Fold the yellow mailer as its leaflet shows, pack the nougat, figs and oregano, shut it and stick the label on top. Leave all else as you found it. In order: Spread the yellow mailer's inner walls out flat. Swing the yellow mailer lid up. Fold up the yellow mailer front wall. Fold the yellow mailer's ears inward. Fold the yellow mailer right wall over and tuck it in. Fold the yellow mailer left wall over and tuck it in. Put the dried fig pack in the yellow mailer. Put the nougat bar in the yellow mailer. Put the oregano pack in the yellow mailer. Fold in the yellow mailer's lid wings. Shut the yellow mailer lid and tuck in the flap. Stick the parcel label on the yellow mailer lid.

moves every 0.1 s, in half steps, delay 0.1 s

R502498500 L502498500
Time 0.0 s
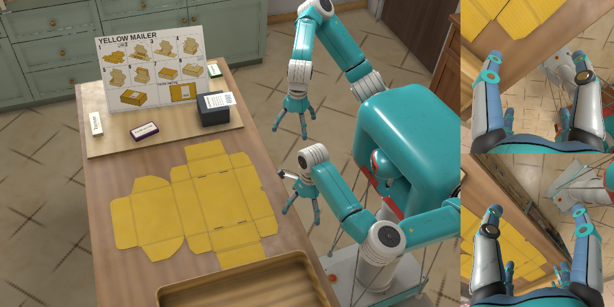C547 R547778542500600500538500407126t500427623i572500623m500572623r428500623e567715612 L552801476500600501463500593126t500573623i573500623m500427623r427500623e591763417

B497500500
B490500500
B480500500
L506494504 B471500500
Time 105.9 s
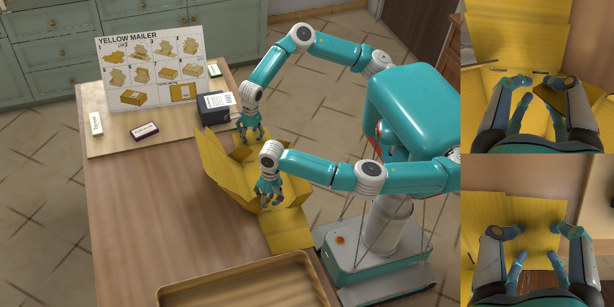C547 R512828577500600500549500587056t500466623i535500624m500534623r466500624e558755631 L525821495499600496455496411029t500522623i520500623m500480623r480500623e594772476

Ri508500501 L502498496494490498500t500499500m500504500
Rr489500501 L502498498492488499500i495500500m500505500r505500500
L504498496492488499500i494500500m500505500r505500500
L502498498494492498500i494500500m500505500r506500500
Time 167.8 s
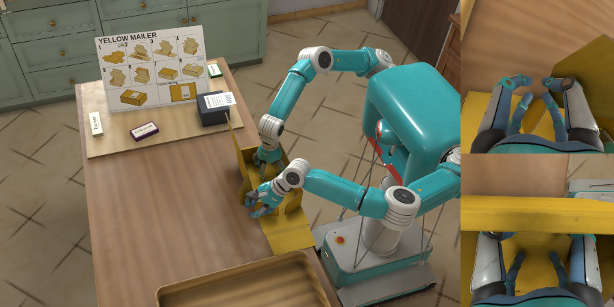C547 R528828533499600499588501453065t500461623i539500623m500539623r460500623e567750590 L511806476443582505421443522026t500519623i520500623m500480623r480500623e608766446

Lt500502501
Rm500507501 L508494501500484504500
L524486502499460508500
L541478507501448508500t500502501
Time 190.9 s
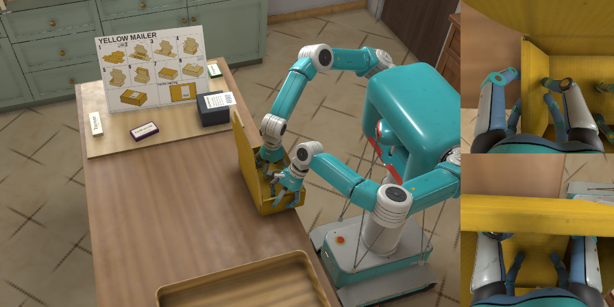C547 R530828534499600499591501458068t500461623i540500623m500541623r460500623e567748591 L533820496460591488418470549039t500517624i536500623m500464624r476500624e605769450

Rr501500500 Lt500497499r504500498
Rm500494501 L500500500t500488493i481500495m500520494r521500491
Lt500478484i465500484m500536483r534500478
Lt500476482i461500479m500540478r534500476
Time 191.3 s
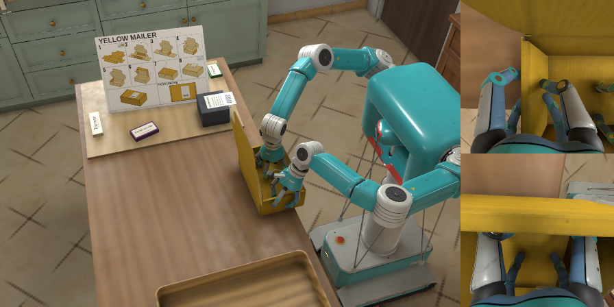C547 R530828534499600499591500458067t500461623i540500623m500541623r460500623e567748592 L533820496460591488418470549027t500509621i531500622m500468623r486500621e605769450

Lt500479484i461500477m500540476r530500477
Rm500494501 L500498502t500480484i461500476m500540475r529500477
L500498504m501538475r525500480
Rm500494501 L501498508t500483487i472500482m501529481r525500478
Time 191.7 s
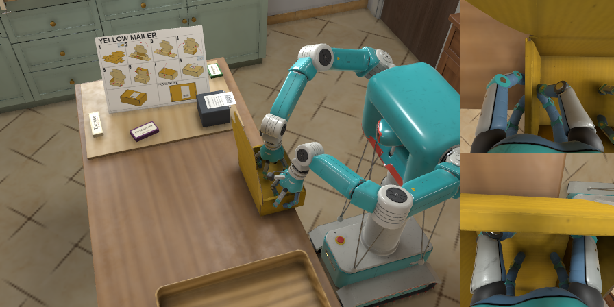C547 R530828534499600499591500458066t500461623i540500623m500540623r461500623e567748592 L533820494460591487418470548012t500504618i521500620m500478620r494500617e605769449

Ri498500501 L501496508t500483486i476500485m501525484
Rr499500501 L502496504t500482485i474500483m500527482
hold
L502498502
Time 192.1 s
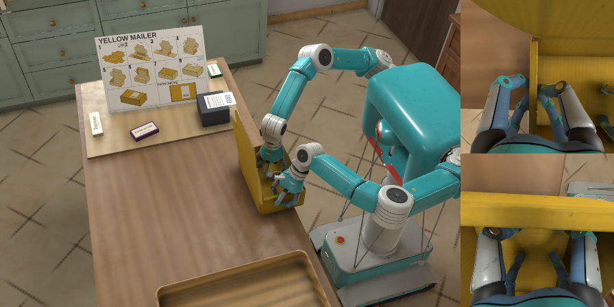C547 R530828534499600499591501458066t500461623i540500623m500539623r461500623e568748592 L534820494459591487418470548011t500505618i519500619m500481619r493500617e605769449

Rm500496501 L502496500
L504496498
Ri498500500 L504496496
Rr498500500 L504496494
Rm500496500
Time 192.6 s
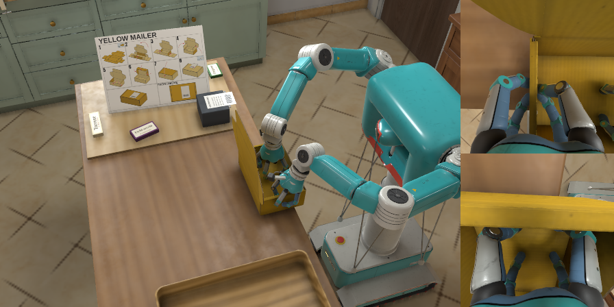C547 R530828534499600499591501458065t500461623i540500623m500539624r461500623e568748591 L534820494459591488418470548011t500505618i519500619m500481619r493500618e606769448

Ri498500500
L502496494
hold
Rr498500501
hold
Rt500499500m500497501
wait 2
L502498496t500485488i479500487m500522486r521500483
L502500498t500488491i484500491m500517490r517500487
L502504498t500490493i487500493m500514492r514500490
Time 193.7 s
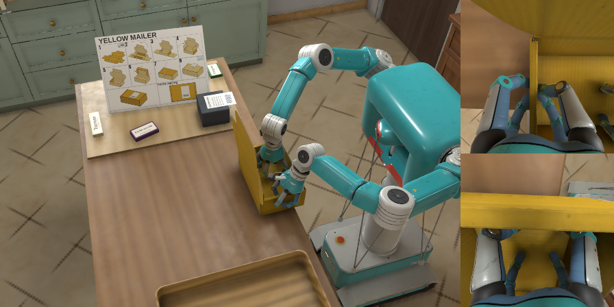C547 R530828534499600499591501458066t500460623i540500623m500539623r461500623e568748591 L534820494459591488418470548011t500505619i519500619m500481619r493500618e606769448

Ri498500501 L502508498t500491494i490500495m500512494r512500492
R500518502502500502500 L504512500t500492495i491500496m500510495r510500493
Rr498500500 L504516500t500493495i492500496m500508496r509500494
Rm500498500 L502520498t500494496i493500497m500507497r508500495
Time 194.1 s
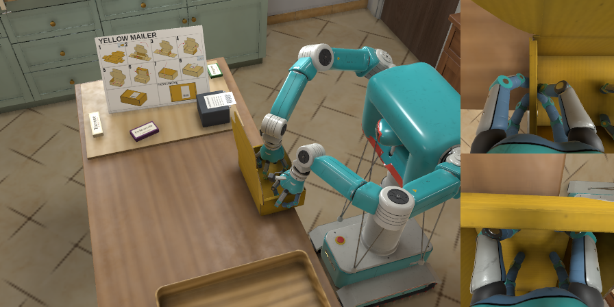C547 R530828534499600499590500457066t500460623i540500623m500539623r460500624e568748591 L534820494459590488418469549012t500506619i520500619m500480619r493500618e606770448

L502524498i494500497r507500495
Rr499500500 L504526500t500494497i494500498m500506498r507500496
L504530500i495500498
Lt500494497
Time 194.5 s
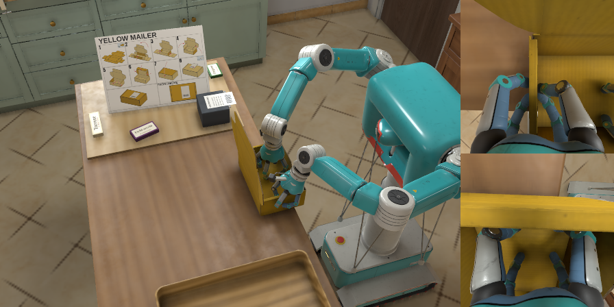C547 R530828534499600499590501457066t500460623i539500623m500539623r459500623e568748591 L534821494458590488419469549012t500506619i520500619m500481618r493500617e606770448

Ri499500501r501500500 Lm500505499r506500497
Rm500498501 Li496500499
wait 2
L500520498t500495497i497500499m500503499
L500524498r505500497
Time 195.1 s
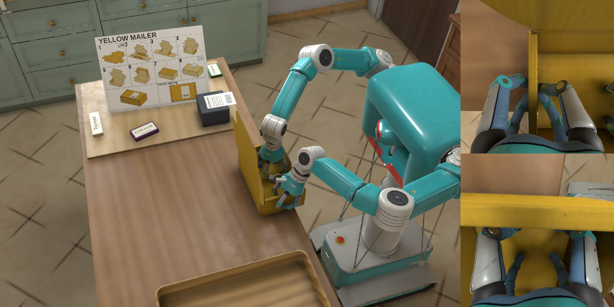C547 R530828534499600499590501457066t500460623i539500623m500539623r459500623e568748591 L534823494459590488418469549012t500506619i520500619m500481619r493500618e606771448

Rr502500500 L500526498i498500500m500502500
L500524500t500496498r504500498
Rm500499501 L500524500
L500522498
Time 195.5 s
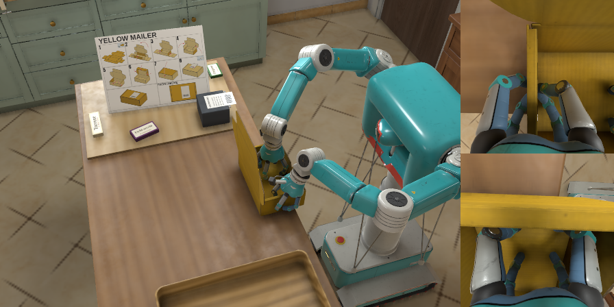C547 R530828534499600499590501457066t500460623i539500623m500539623r459500623e568748591 L534826494459590488418470549013t500506619i520500620m500480619r492500618e606772448

Rr502500500 L500520498
L500520498
Rr502500500 L502520500
Ri500500501r502500500 L502522500
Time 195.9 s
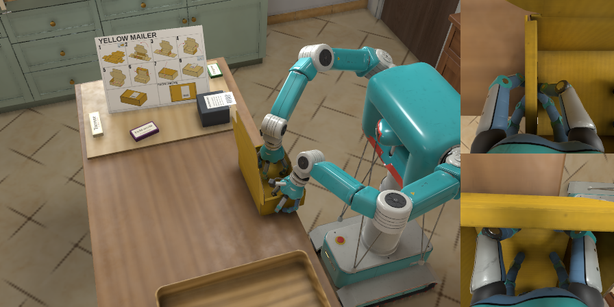C547 R530828534499600499590501457066t500460623i539500623m500539623r460500623e568748591 L534827494459590488418470549013t500506619i520500620m500480619r492500618e605773448

hold
hold
L500520498
hold
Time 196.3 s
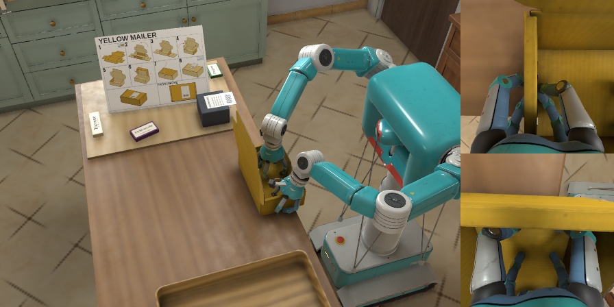C547 R530828534499600499590501457066t500460623i539500623m500539623r461500623e568748591 L535828494460591488418470549013t500506619i521500620m500480619r492500618e605774448

hold
L500520498500500504500
L502522498498502506500
L502524500499502508500
Rm500500502 L502526500499500508500
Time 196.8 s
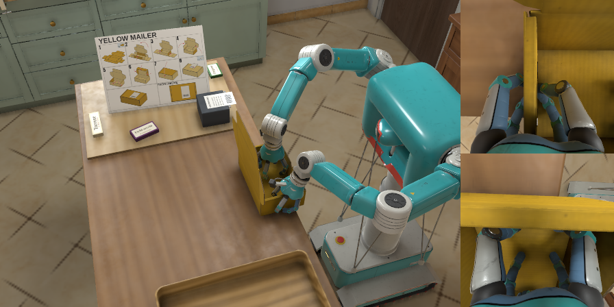C547 R530828534499600499590501457066t500460623i539500623m500539623r461500623e568748591 L535828494458590487419469549013t500506619i521500620m500480619r492500618e605774448

L502528498499500510500
Rm500500501 L502530500497502510500
Rr501500500
L502532500499502508500
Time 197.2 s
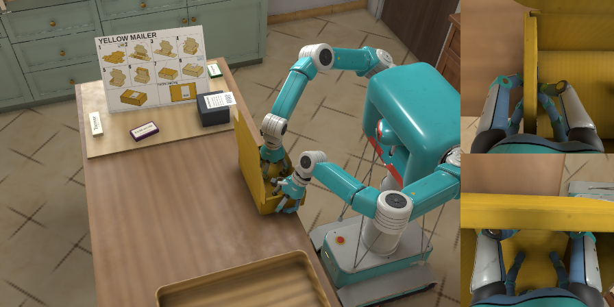C547 R530828534498600499590501457066t500460623i539500623m500539624r461500623e568748591 L535828494455588486419467549013t500506619i521500620m500480619r492500618e606773447

Ri501500500
hold
Rt500501500
Rm500501501
Rr501500500
Rr500500501
Lt500498499i498500499m500502500r503500499
L502526500t500499500i499500500m500501500r501500500
L502520500t500501500i501500500m500499500r499500500
L502514500t500502500i502500500m500498500r498500500
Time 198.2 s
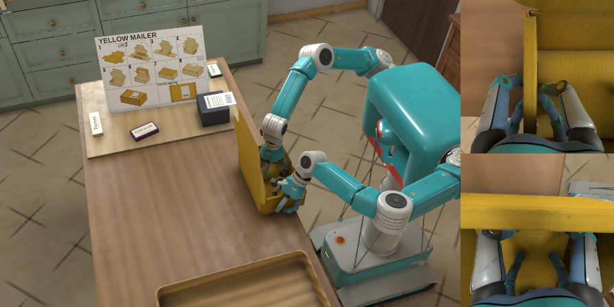C547 R530828534498600498591501457066t500460623i540500623m500539623r461500623e568748592 L535828494455588486419467549015t500507620i522500620m500479619r491500619e606773447

L500506500t500503500i503500500m500497500r497500500
L502496500498500506500t500504500i504500500m500496500r496500500
L502486500500500504500t500519502i513500502m500486502r486500503e506484496
Rm500501501 L502476498502500502500t500520503m500486503r484500504e504480496
Rr499500500 L500472498502500500500t500515503i507500503m500491503r486500504
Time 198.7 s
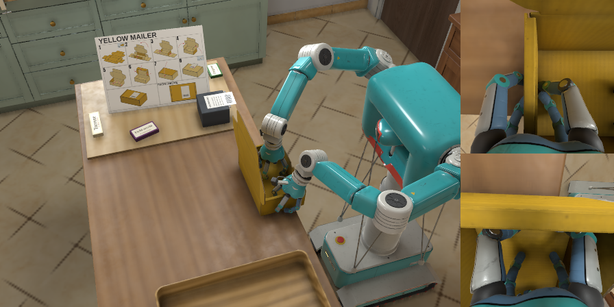C547 R530828534499600499591501457066t500461623i540500623m500539623r461500624e567748591 L535825494455588486419467549035t500519621i529500621m500471621r483500620e606770447

Rm500502501 L500474500i501500501m500499501r491500502
Ri501500501 L498472500500500498500i496500501m500503501
Rr499500500 L500484500m500505500
hold
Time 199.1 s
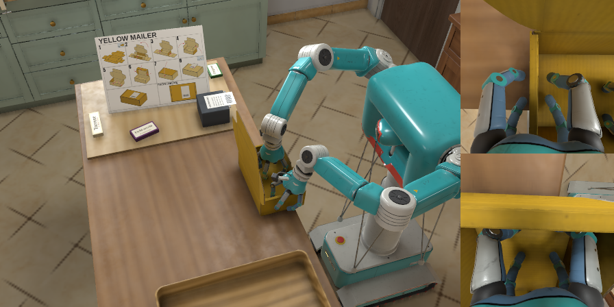C547 R530828534499600499590500457066t500461623i540500623m500539623r461500623e567748591 L535820494456589486419467549050t500529623i533500623m500466623r472500623e607768447

L500500500m500503500r499500500
Rm500502501
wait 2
L498502500
hold
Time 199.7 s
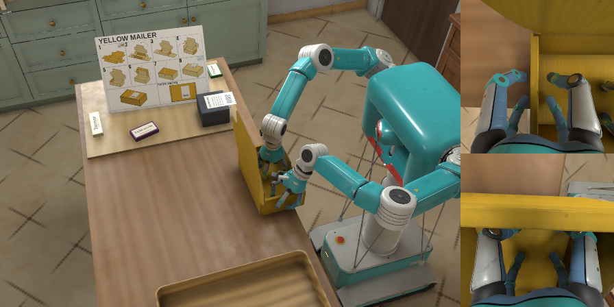C547 R530828534499600499590501457066t500461623i540500623m500540623r461500623e568748591 L535820494456589486419468549046t500529623i530500623m500470623r471500623e607768447

hold
hold
R500516502500502502500 L502472498
R500514502r498500500 L504442498
R500514502500504504500i501500502 L504430500
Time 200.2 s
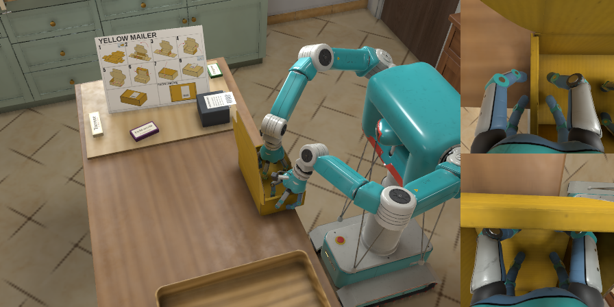C547 R530828534499600499590500457066t500461623i539500623m500540623r460500623e568748591 L535816494456589486419468549045t500529623i530500623m500470623r471500623e607765447

R500512500500506504500 L510434495502500498500
R500510500500504504500i502500502r501500500 L533444478510502495500
R498510500500504504500r501500500 L557454458518504495500
R476510508500504506500m500501501 L573460449520504495500
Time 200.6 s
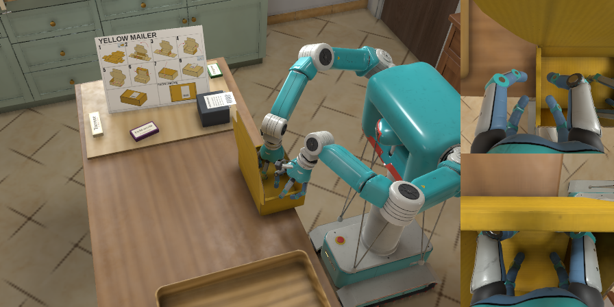C547 R530828534498600499589502454067t500461623i539500623m500541623r459500623e568747591 L541803491458590491419467548045t500529623i530500623m500470623r471500623e615760440

R451510519498502506500 L577464449520504493500
R436510526499502508500i501500500e479530517 L581474455513504491500
R432510529499502508500m500495501 L586482460505502492500
R436510528499500508500m500494501 L590484462501500490500
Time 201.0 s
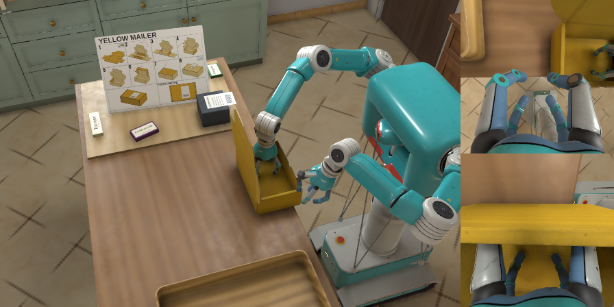C547 R520828537494600499588504452071t500461623i541500624m500545623r460500623e564753594 L559796480462593503419465546045t500529623i530500623m500470623r471500623e631759427

R440508526499500510500m500493501 L590484460501502490500
R436510528499502512500t500499500i499500500m500491500 L590484460503502490500
R436510528499502512500m500490500 L588486462503502490500
R434510528499502512500i499500499m500489499 L588484462503502490500
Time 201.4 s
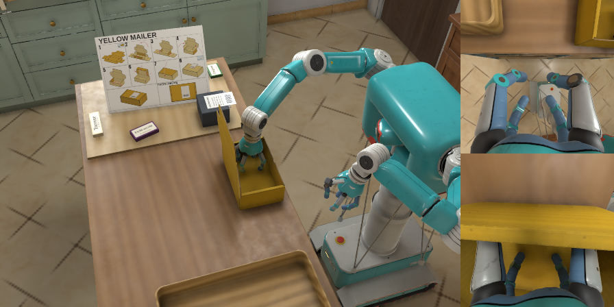C547 R507827542489599496587507452071t500461623i541500624m500545624r460500623e562758595 L579793471468595505417470546045t500529623i530500623m500470623r471500623e650757419

R438510526499500512500i498500499m500489499 L588484462503502490500
R461510517m500490499 L588484462501502490500
R484506507500500506500 L582486464501500490500
R492480501i497500500m500497500 L551490479502500494500
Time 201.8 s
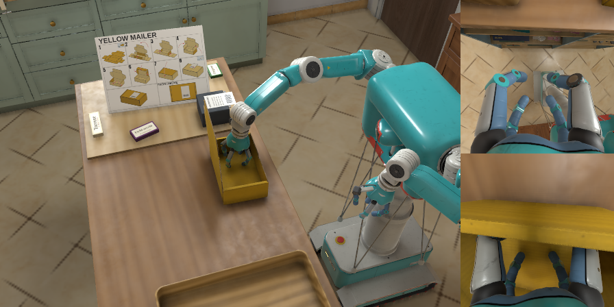C547 R497827546485599496586511451063t500460623i542500623m500536623r460500623e561763594 L597790464474596507416474547045t500529623i530500623m500470623r471500623e666756417

R492446497i497500501m500500501 L516496495
R496418496497500508500i499500501m500504501
R506406500495500512500m500506500
R514406507495498512500i501500500m500505500
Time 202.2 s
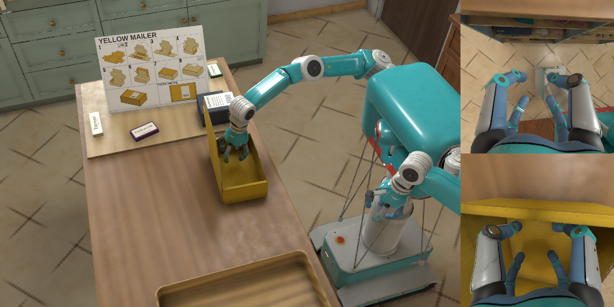C547 R496815545480598495586515451062t500460623i539500623m500535623r460500623e563754596 L603789461477597508415476547045t500529623i530500623m500470623r471500623e673756417

R523418517495498510500
R543446539496500504500 L500498500
R562468560496500498500
R575478569494498494500
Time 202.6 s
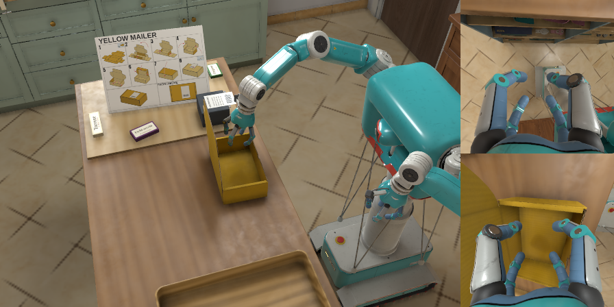C547 R503800552474596492585518450066t500460623i540500623m500539623r460500623e568736611 L603789461477597508415476547045t500529623i530500623m500470623r471500623e673756417

R579480571494498494500e529448606
R581480571494498494500e535458602
R581480571495498492500e537470600
R579480573495498492500e533488606
